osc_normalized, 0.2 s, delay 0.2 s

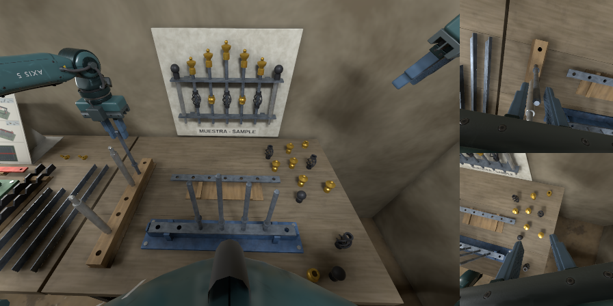R 491 -377 419, 38 18 -91, 42 -91 0, 44. L 563 348 221, 1 -1 -100, -3 -100 1, 26. Base. Head 0 43. Camera 112 0 563, 73 0 -69, 0 -100 0

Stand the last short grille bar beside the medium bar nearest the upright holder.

[0.000, 0.000, 0.000, 0.000, 0.000, 0.000, 0.20, 0.000, 0.001, -0.002, 0.000, 0.000, -0.006, 0.99, 0.000, 0.000, 0.000, 0.000, 0.000]
